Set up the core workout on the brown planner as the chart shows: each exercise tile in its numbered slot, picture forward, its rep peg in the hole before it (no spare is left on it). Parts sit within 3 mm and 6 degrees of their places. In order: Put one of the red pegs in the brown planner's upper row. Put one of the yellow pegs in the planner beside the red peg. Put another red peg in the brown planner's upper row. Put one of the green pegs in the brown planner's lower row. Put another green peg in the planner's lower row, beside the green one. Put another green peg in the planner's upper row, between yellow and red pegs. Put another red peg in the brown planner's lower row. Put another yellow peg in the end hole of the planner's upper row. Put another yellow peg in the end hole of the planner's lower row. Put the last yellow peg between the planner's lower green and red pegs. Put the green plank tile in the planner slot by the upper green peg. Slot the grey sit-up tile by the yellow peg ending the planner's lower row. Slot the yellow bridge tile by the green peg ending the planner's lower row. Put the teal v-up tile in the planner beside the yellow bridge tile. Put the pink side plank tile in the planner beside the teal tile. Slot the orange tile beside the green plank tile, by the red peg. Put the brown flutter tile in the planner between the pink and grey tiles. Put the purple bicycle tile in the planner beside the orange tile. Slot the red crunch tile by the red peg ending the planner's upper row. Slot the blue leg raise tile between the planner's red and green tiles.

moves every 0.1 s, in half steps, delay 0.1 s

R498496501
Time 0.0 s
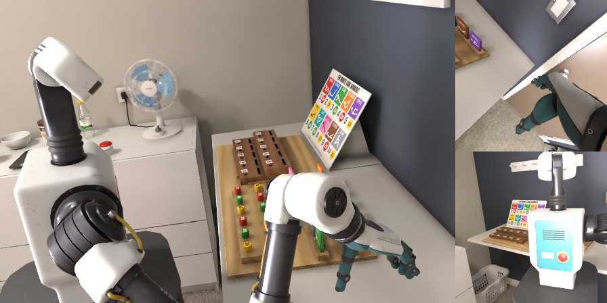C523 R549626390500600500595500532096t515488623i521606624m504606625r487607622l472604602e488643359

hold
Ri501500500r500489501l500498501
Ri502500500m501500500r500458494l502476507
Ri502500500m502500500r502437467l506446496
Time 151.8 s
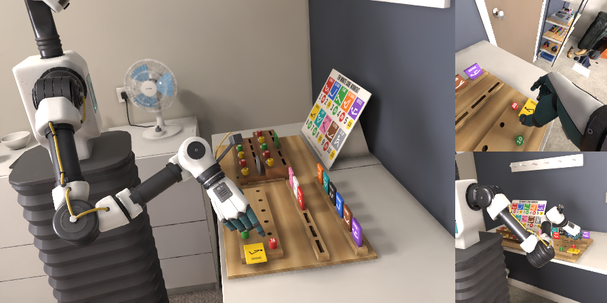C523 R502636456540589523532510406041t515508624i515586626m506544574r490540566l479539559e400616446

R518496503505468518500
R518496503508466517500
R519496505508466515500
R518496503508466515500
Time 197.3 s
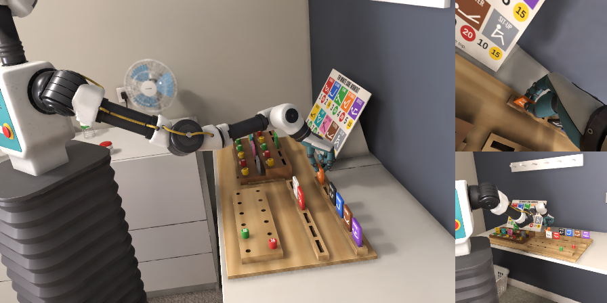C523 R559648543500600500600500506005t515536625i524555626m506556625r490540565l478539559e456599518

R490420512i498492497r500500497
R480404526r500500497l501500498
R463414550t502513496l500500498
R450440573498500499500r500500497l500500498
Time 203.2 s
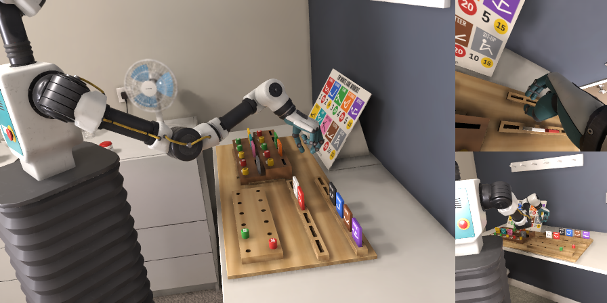C523 R550632545498600500598502479017t515531624i524563626m506562625r490541566l479539560e455604517

hold
hold
hold
R501486482500498500500t500499501i499501500m500502501
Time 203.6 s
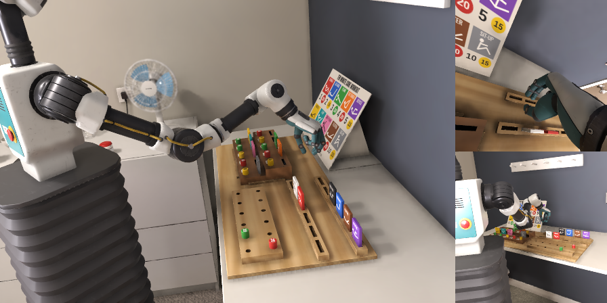C523 R550632544498600500598502479017t515531624i524563626m506562625r490541566l479539560e455604517

R506478456500496500500
R514476421501492498500m500502500
R516482399501488498500i500501500
R519486383500486500500
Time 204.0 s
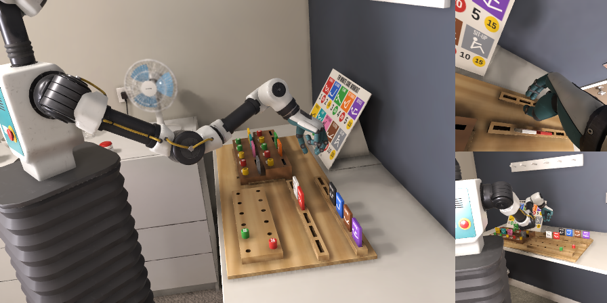C523 R552629536499600501598501482020t514530625i523564626m506564626r490541566l479539560e457605510

R519490383500486500500
R519494383500486500500
R519496383501486498500
R518500385501486498500
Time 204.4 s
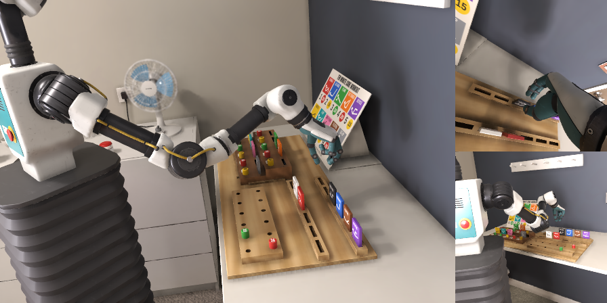C523 R556628512499600500600501492020t514530625i523564626m506565625r490541566l479539560e460605488

R519504383501486498500
R518516385500486500500
R518526393501488498500
R512538422501492498500
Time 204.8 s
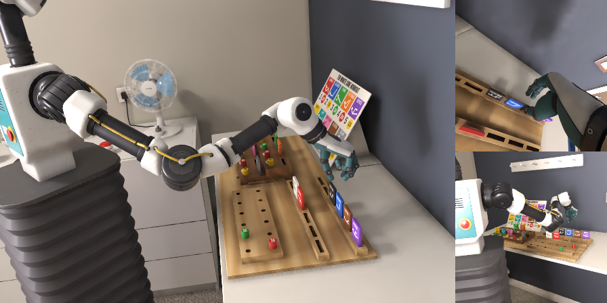C523 R561630489499600500600501502020t514530625i523564626m506565625r490541566l479539560e460599467

R505544452499496498500
R501538482498498499500
R497524495
R498512501
